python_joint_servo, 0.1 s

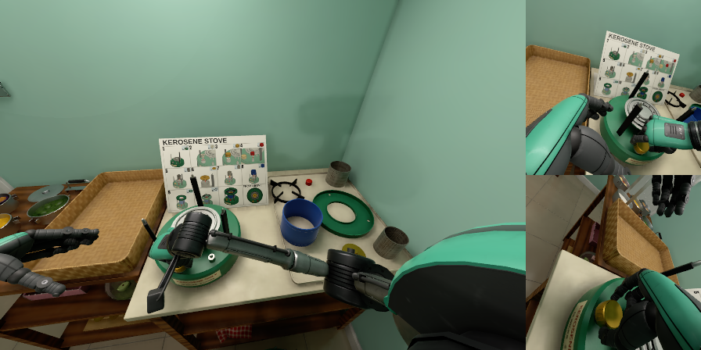R joints 32 15 -55 113 19 -80 8, 400 71 104, 14 -11 -98, 60 80 -1, 26, tips 14 19 124, 15 75 125, 6 44 63, -10 41 57, -22 42 52. L joints 0 33 21 122 83 -82 29, 400 218 242, -15 -79 -59, -99 11 10, 96, tips 15 12 123, 21 -106 124, 4 -106 125, -13 -107 122, -28 -104 102. Torso joints 311. Base. Head -23 35. Camera 108 -35 580, 72 -33 -61, -40 -92 2
right.servo_j([0.563, 0.269, -0.966, 1.974, 0.340, -1.388, 0.131])
right.gripper.move(0.026)
right.move_thumb(0.014, 0.019, 0.124)
right.move_index(0.015, 0.075, 0.125)
right.move_middle(0.006, 0.044, 0.063)
right.move_ring(-0.010, 0.041, 0.057)
right.move_little(-0.022, 0.042, 0.052)
left.servo_j([-0.006, 0.579, 0.358, 2.134, 1.444, -1.438, 0.509])
left.gripper.move(0.096)
left.move_thumb(0.015, 0.012, 0.123)
left.move_index(0.021, -0.106, 0.124)
left.move_middle(0.004, -0.106, 0.125)
left.move_ring(-0.013, -0.107, 0.122)
left.move_little(-0.028, -0.104, 0.102)
torso.move(0.311)
base.move(0.000, 0.000, 0.000)
head.move(-0.409, 0.602)

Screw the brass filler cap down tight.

right.servo_j([0.675, 0.363, -0.949, 1.883, 0.842, -1.247, -0.426])
right.gripper.move(0.028)
right.move_thumb(0.014, 0.016, 0.124)
right.move_index(0.016, 0.077, 0.125)
right.move_middle(0.006, 0.044, 0.066)
right.move_ring(-0.010, 0.041, 0.059)
right.move_little(-0.022, 0.042, 0.053)
left.servo_j([-0.006, 0.579, 0.359, 2.132, 1.445, -1.438, 0.507])
